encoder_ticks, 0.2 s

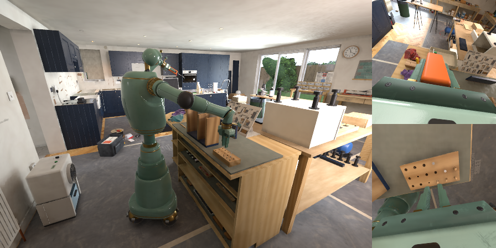R joints 49 81 -67 84 110 -82 27, 370 -560 976, 0 1 -100, -1 -100 -1, 19. L joints 26 86 23 110 108 -92 45, 443 494 1437, 88 2 -48, 1 -100 -2, 42. Torso joints 447. Base. Camera -253 -1272 1431, 41 85 -32, 90 -44 -1
2605,2972,1291,3009,3294,1114,2350,19,2340,3030,2310,3298,3279,1005,2566,42,447,0,0,2048

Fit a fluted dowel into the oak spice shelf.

2572,2957,1279,2980,3270,1175,2315,19,2341,3028,2312,3299,3279,1003,2566,32,448,0,0,2048
